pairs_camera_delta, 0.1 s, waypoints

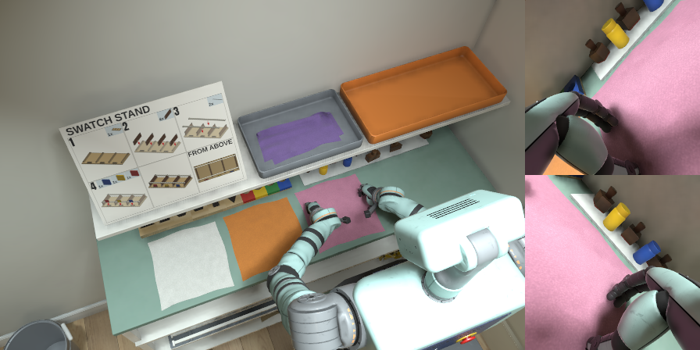R 374 95 1614, 4 51 86, -34 -80 49, 48, tips 11 9 104, 18 70 105, 4 70 105. L 186 154 1587, 4 52 85, 34 80 -50, 49, tips 12 -8 104, 17 -69 105, 3 -70 105. Base. Camera 1449, -4 -53 -85

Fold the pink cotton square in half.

R: position x=+1 y=+2 z=+4 rotation rx=+0.2 ry=+0.0 rz=+0.1 grip=-7 thumb thumb_x=+2 thumb_y=+6 thumb_z=+0 index index_x=+0 index_y=-6 index_z=+0 middle middle_x=+0 middle_y=-6 middle_z=+0 | L: position x=+0 y=+3 z=+4 rotation rx=+0.1 ry=-0.2 rz=+0.0 grip=-7 thumb thumb_x=+1 thumb_y=-5 thumb_z=+0 index index_x=+0 index_y=+6 index_z=+0 middle middle_x=+0 middle_y=+6 middle_z=+0 | base forward=+0 left=+1 turn_left=+0.0
